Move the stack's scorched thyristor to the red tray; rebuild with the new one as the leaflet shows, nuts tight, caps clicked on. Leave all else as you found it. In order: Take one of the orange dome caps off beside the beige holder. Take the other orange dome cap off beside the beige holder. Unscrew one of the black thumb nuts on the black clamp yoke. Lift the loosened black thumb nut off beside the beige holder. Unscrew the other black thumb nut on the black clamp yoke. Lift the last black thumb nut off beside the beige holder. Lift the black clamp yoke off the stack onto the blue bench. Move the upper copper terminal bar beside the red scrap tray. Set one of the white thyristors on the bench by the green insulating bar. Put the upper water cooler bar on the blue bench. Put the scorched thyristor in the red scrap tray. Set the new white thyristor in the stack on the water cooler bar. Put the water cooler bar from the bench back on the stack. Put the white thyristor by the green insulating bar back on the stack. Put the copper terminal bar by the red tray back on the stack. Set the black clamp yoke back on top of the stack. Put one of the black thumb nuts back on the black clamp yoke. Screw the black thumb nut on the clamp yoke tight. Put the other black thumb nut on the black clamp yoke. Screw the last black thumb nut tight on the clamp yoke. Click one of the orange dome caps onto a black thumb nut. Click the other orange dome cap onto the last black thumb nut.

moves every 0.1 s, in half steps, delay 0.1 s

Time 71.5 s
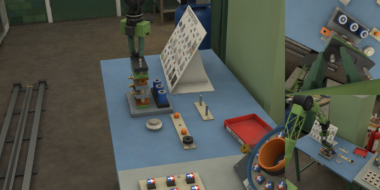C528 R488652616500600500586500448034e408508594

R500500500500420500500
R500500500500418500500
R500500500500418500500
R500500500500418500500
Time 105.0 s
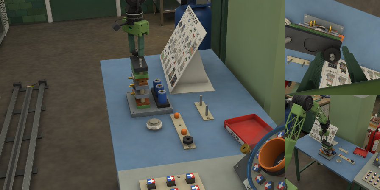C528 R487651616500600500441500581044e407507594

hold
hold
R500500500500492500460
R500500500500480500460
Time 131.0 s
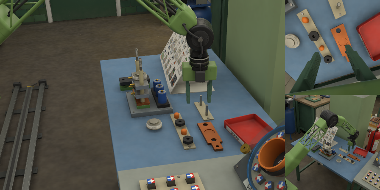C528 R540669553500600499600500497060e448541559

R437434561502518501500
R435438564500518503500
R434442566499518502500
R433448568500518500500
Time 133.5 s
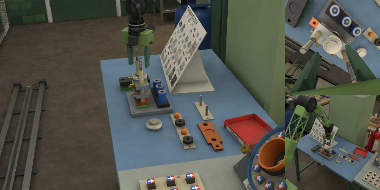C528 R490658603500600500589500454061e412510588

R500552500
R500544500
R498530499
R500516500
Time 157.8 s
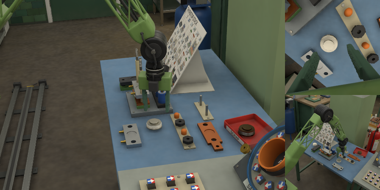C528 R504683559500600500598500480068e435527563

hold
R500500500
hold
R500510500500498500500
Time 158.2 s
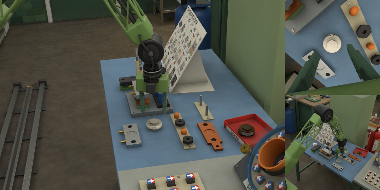C528 R502684560500600500598500481068e435527563

R500526500
R497546500
R497558500
R500556500
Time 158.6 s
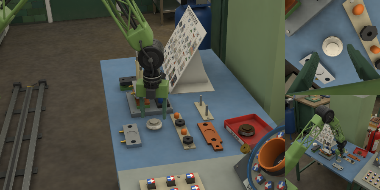C528 R502693560500600500598500482068e440532563

R500544500
R500524500
hold
R500502500
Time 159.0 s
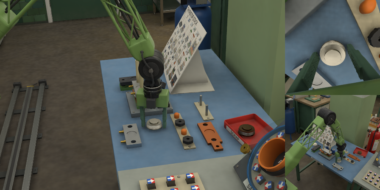C528 R502699560500600500598500482068e444536563

hold
hold
R500500500500500500460
R500500500500500500460
R500500500500500500460
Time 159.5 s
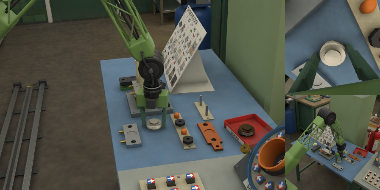C528 R502699560500600500598500482059e444536563

R500500500500500500460
R500500500500500500490
R500500500500500500490
R500488500500500500490
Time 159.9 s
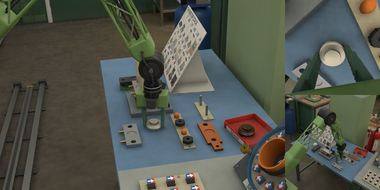C528 R502699560500600500598500482055e444536563

R500464500
R499434502500504500500
R499410504500508500500
R497396508500510500500
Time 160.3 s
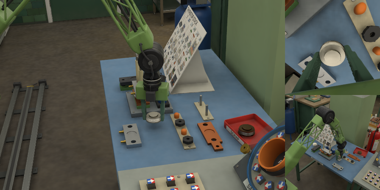C528 R502687560500600500598500479055e436528563

R496392512500510500500
R495394518502510501500
R494396525502510501500
R491398533500510500500
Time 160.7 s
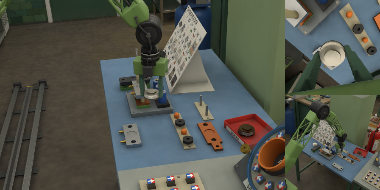C528 R501667563500600501596500472055e426519565

R487402542500510500500
R486408551500510500500
R485414560500510500500
R480424574500510500500
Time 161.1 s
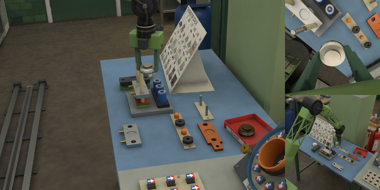C528 R498646573500600500594500465055e412508570

R477438584500510500500
R475456590502510501500
R474478596502510501500
R476500586500508500500
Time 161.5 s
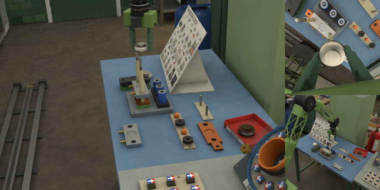C528 R493634591500600500591500458055e402502579

R482522563500506500500
R492546536502504501500
R498568513
R500584503
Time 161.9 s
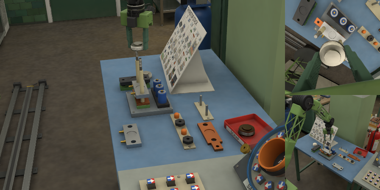C528 R490641603500600500589500454055e402503586

R498592499
R498592499
R500592500
R500580500
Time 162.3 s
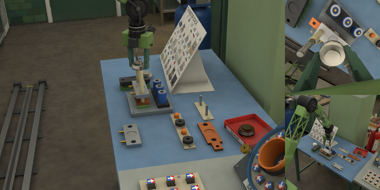C528 R490661603500600501589501454055e413510588

R500562500
R498536499
R498514499
hold
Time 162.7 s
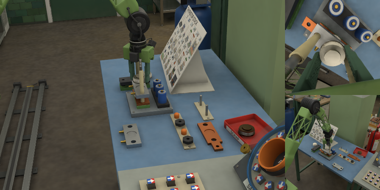C528 R490674603500600501589501454055e422517590

hold
R500514500498502499500
R500528500
R500530503
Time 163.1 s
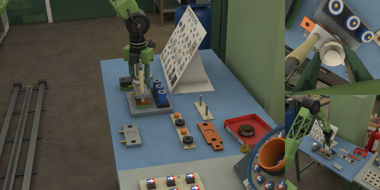C528 R489676603500600500588500453055e423518590

R502520501
R500510500
hold
hold
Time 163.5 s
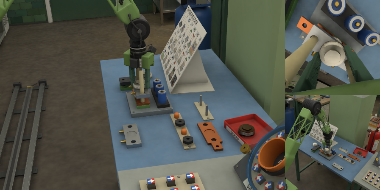C528 R490680603500600500588500453055e426521591

R500502500500500500513
hold
R500500500
hold
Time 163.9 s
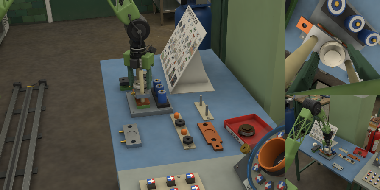C528 R490680603500600500588500453068e426521591

R500486500
R500464500
R500434500
R500410500
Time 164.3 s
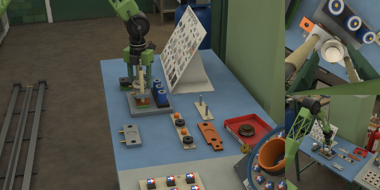C528 R490672603500600500588500453068e421516590

R498394499
R500388500
R502394501
R500406500
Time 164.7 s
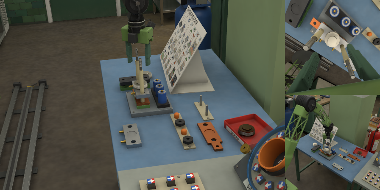C528 R490651603500600500588500453068e410508588

R499430492500498500500
R498460479500494500500
R497494456500488500500
R491524430499482502500
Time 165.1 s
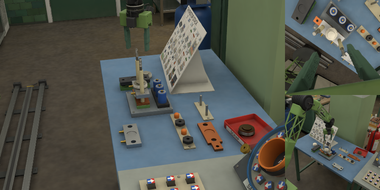C528 R489639599501600500591499458068e401502584

R488544413499478502500
R489556409500476500500
R489560409500476500500
R489564411500474500500
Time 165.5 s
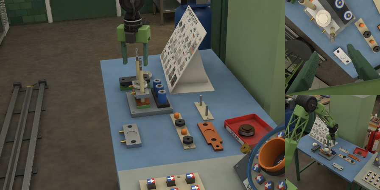C528 R486650579500600500597500474068e406504574

R490568414500474500500
R488568413500474500500
R488570416498474499500
R490574417498476499500
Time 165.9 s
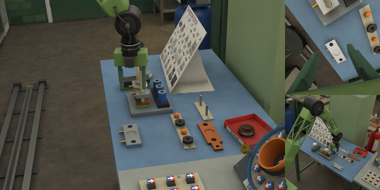C528 R484663563500600501600500491068e412508566

R491578423500476500500
R492580428500476500500
R492572445498478499500
R493556465498484499500
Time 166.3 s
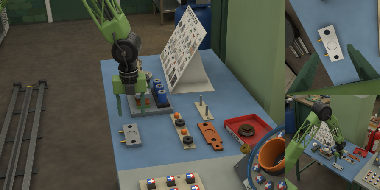C528 R483680546500600501600500510068e423517555

R497536483500490500500
R500516493499496502500
hold
hold
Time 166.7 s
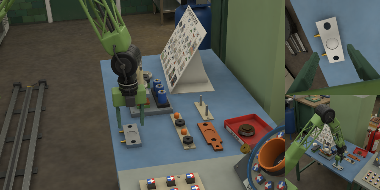C528 R482687543500600500599500516068e428522551

hold
R499516502
R499532502
R502548501
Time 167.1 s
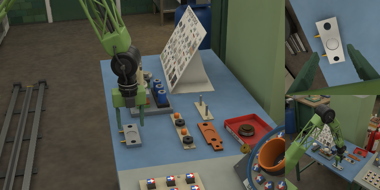C528 R482690543500600500599500516068e430524551

R500550500
R500544500
R499530502
R500514500
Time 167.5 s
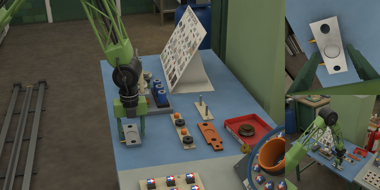C528 R482699543500600500599500516068e436529550

R500504500
hold
hold
R500500500501500498460
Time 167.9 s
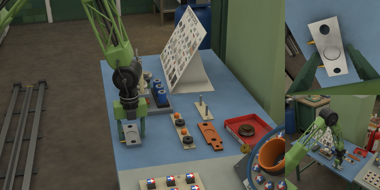C528 R482700543500600500599500516068e437530550

R500500500501500498460
R498500499500500500460
R500500500500500500460
R500500500500500500490
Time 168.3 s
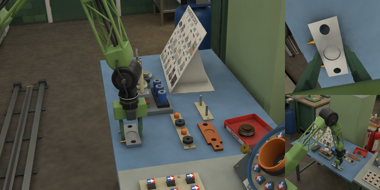C528 R482700543500600500599500516052e437530550

R500500500500500500490
R500496500500500500490
R500476500
R500450500
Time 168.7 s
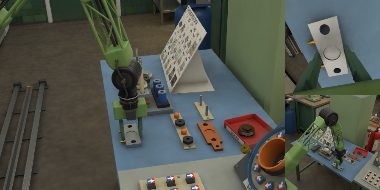C528 R482699543500600500599500516052e437530550

R499422504
R501404508
R502392514
R503392520
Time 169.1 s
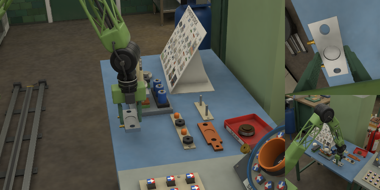C528 R482682544501600500599499516052e426520552

R504396530
R505400538
R508404547
R508410557
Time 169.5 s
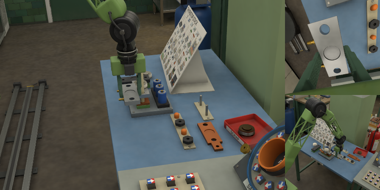C528 R483657553501600500599499516052e408506560

R509416567
R510426576
R513438585
R513448592
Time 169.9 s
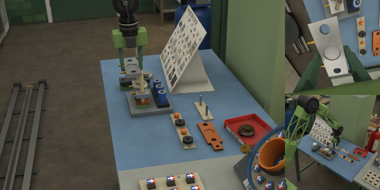C528 R485642567501600500599499516052e400501567

R513460600
R513474602
R516490602
R514504595
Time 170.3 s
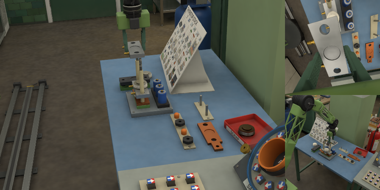C528 R488635588500600500599500516052e397499577

R509516570
R504522542
R503516520
hold
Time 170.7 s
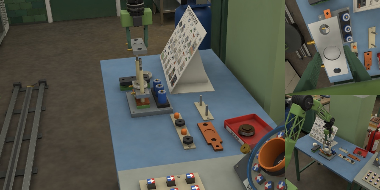C528 R490638602500600500599500516052e401502585

hold
hold
R498522499
R498548499499500502500
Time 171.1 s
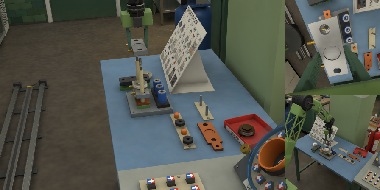C528 R490639602501600500599499516052e401502585

R503566500
R502568501
R500556500
R498546499
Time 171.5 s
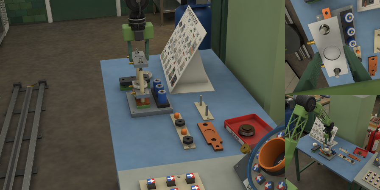C528 R490653602500600500599500516052e409507587

R498548499
R500558500
R500564500
R500560500
